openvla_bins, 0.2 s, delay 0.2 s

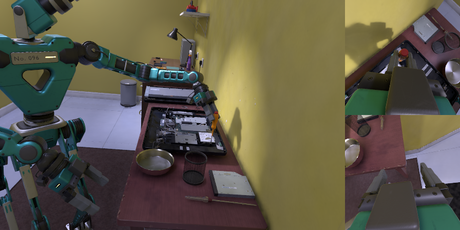R -207 221 637, 68 65 34, 2 44 -90, 94. L 188 11 1032, 38 89 -24, -78 17 -60, 24. Camera 549, 8 -92 -38

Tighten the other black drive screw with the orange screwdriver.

128 128 128 128 128 128 255 129 128 129 126 146 136 0
